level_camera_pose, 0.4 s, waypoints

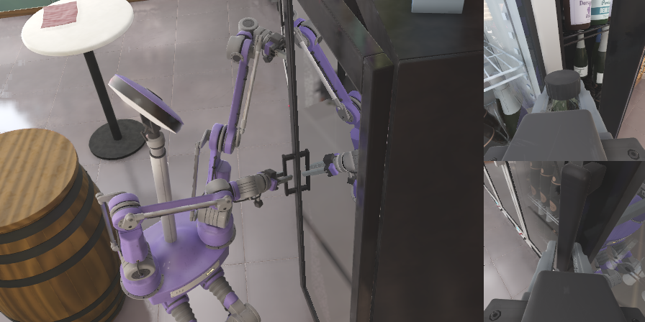R 5 1516 1480, 56 50 66, 76 0 -65, 24. L 95 1078 1580, 77 18 -62, -63 0 -78, 32. Camera 2464, -7 69 72, 99 11 0
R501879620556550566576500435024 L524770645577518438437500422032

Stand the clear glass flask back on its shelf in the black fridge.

R480879611547550573584500446001 L523769645577518438437500422000
